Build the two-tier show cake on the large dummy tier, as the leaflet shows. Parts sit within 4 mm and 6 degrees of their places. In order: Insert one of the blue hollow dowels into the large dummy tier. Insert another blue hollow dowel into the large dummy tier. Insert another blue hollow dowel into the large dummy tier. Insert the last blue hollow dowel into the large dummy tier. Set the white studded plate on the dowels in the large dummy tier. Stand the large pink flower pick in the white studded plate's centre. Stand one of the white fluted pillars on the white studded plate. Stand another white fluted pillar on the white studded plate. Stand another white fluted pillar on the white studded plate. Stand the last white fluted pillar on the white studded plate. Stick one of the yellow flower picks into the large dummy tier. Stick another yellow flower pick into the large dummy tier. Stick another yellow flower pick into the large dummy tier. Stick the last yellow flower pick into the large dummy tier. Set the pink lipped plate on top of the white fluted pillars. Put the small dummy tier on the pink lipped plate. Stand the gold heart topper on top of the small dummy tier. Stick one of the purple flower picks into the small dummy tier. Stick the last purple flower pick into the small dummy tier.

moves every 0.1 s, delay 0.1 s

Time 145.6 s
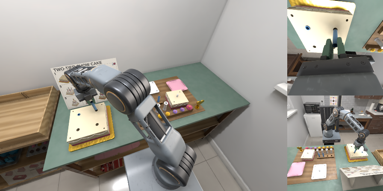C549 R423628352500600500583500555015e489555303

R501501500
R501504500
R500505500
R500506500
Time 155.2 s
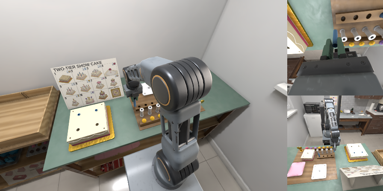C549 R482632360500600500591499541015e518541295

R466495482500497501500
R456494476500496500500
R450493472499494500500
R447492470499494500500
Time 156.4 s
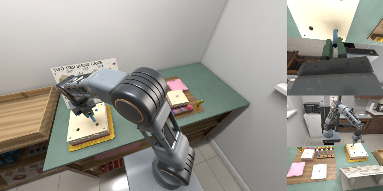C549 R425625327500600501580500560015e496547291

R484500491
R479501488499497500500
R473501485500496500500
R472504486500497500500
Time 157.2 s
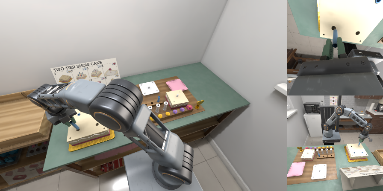C549 R408627319500600500575500566015e483554290

hold
hold
hold
R500501501
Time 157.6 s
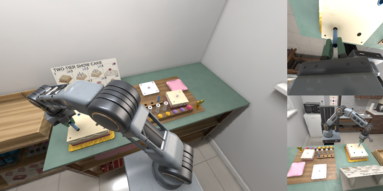C549 R407628319499600500575500566015e483554290

R500503501
R500505500500501500500
R500505500
R500505500
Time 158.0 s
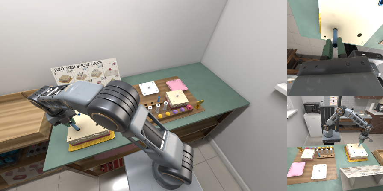C549 R407630319499600500576500565015e483555291

R500506500
R500506500
R500504500
hold
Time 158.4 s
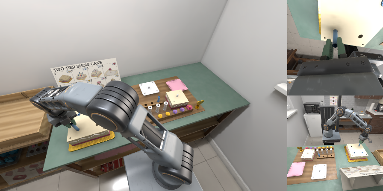C549 R407632319499600500576500565015e482555291

hold
R500508500
R500516500
R500523501
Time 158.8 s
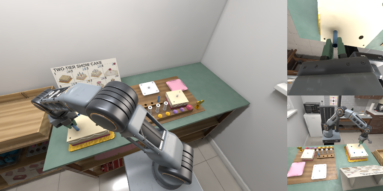C549 R407637319500600500576500565015e481556291

R500526501
R500525500
R500520500
R501514500
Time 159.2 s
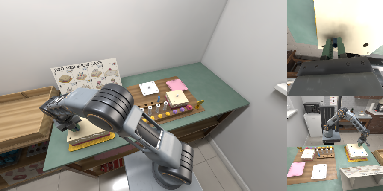C549 R407647319500600500576500565015e478559292

R501508500
R500503500
hold
hold
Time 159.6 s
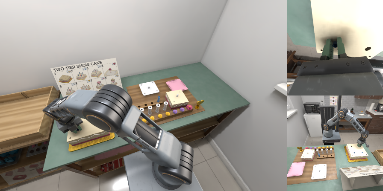C549 R407648319499600500576500565015e477560293

hold
R500500500499500500517
hold
hold
hold
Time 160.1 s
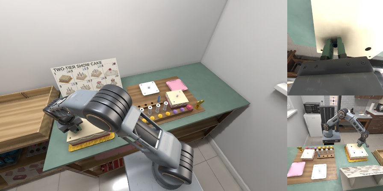C549 R407648319499600499576501565023e477560293

hold
hold
R500497500
R500491500
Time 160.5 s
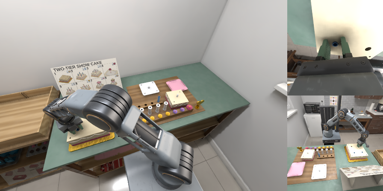C549 R407648319500600499576501565032e477560293

R503486501500502500500
R509483503500504500500
R512486505500505500500
R513493506500505500500
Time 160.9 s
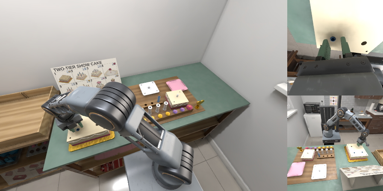C549 R410642320499600500579501561032e481556292

R518500509500504499500
R526504513500503500500
R537505519500503500500
R549503525500504500500
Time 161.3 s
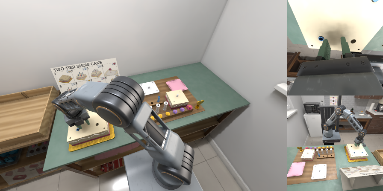C549 R421643326499600499582501557032e488552294

R556501529500505500500
R559500530500505500500
R559499530500504499500
R558499530500504499500
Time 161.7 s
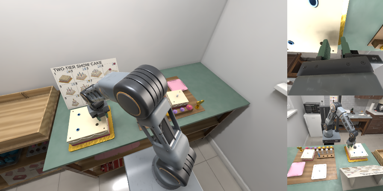C549 R447643339499600499586501551032e502546296

R558498531501505499500
R558498531501505499500
R558498531500504499500
R558498531500504500500
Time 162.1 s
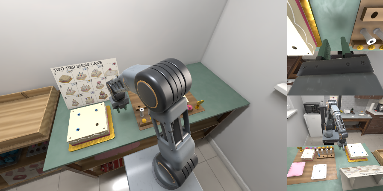C549 R475642354499600499590501544032e512543297

R559498531500504500500
R559498531500505499500
R558498531500505499500
R558499531501504499500
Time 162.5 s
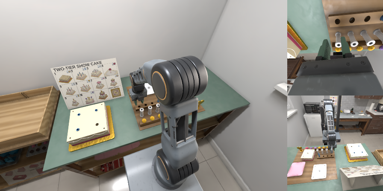C549 R501642367499600499593501538032e520542301

R555500529501504499500
R550501527500504499500
R543503523500503499500
R535504519500503499500
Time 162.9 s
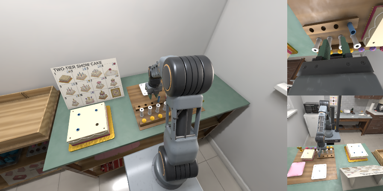C549 R520642377499600499594501533032e526545308

R524505514
R515505509
R508504504501501500500
hold
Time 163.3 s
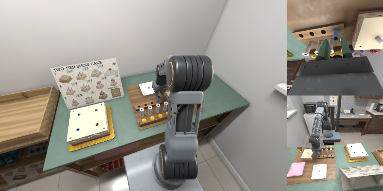C549 R527644381500600500595500531032e529547311

hold
hold
hold
R499505501
R499511501
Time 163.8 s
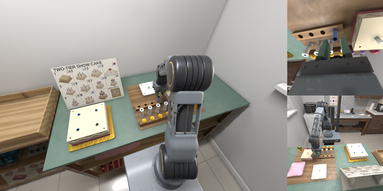C549 R528645381500600500595500531032e529547312

R499514501500500499500
R500512500
R500509500
R500506500
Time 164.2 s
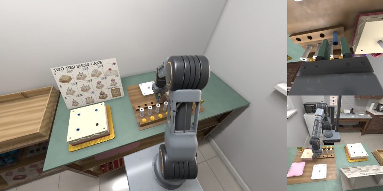C549 R527650381501600500595499531032e528548315

hold
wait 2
R500500500500500500478
hold
hold
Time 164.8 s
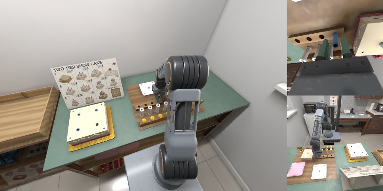C549 R527651381501600500595499531032e528549315

hold
hold
hold
hold
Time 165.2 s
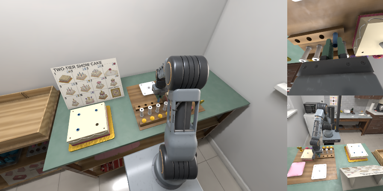C549 R527651381501600500595499531015e528549315

hold
R500496500500500500495
R500489500500500500504
R500483500
R500482500
R496482498500499500500
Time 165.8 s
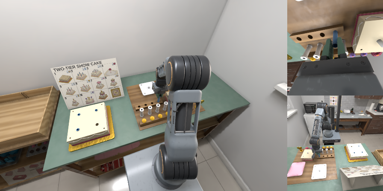C549 R527646381501600500595499531015e528547312

R489483495
R476483488500499500500
R462482481500497500500
R454483476500497500500
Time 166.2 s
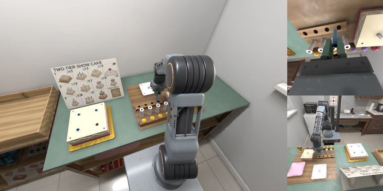C549 R519638377501600501594499533015e525543304

R454486475499497501500
R459489478499497501500
R465491481499497501500
R472494485500498500500
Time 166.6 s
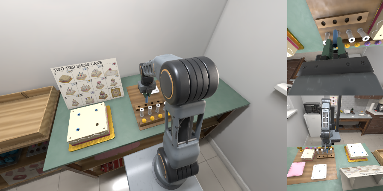C549 R499632366500600500593500538015e522541296

R480496490500498500500
R481496490
R475495487500498501500
R465494481500497500500
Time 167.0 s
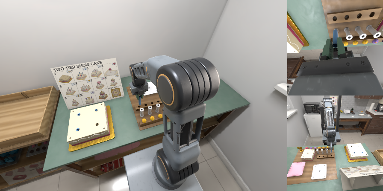C549 R489630361500600501592500540015e520540293

R455492475499496500500
R449490472500495501500
R446490471500495501500
R446492471499495501500
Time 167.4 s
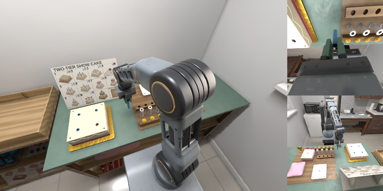C549 R467626349500600501589499546015e516540290

R447493471499494501500
R451494473500494500500
R457496476500494500500
R464499480499494501500
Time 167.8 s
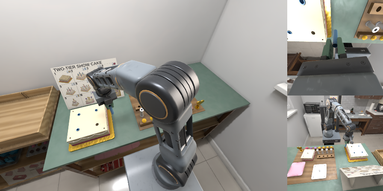C549 R448623339501600501585499553015e508542290

R472500484500494501500
R478501487500495501500
R483502490500496501500
R486504491500496500500
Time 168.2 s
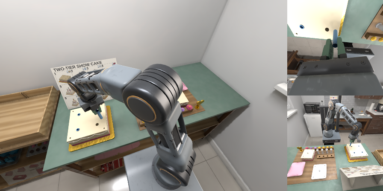C549 R437623332500600500580500560015e503543290

R486509488500494500500
R489511489500495500500
R496509493500497501500
R501506497
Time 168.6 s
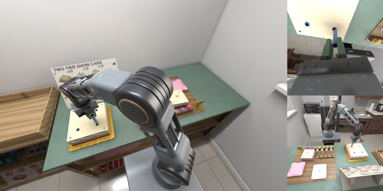C549 R432627327499600501576500566015e500544290

hold
hold
hold
hold
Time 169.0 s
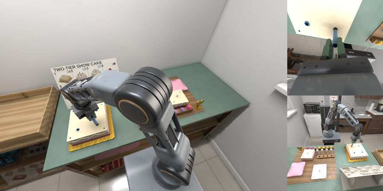C549 R432628327499600500575500566015e500544289

R500503501499500499500
R499505501
R499506501
R500505500
R500505500
